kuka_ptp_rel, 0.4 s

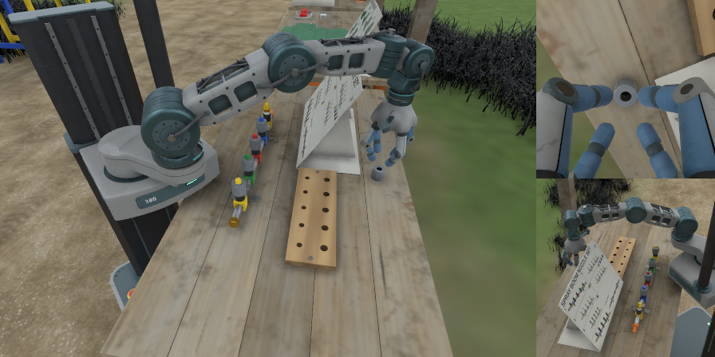R joints -25 -42 61 40 0 79 -89, 423 559 86, 0 0 -100, -91 42 0, 44, tips 0 -32 158, 31 0 157, 0 31 157, -31 0 158. Torso joints 581. Base. Camera 776 -108 588, -61 46 -65, 61 79 -2

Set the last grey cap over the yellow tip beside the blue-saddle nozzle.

PTP_REL {A1 0.82, A2 -0.95, A3 3.97, A4 1.86, A5 -0.10, A6 -5.85, A7 0.24}
GRIP(44.5)
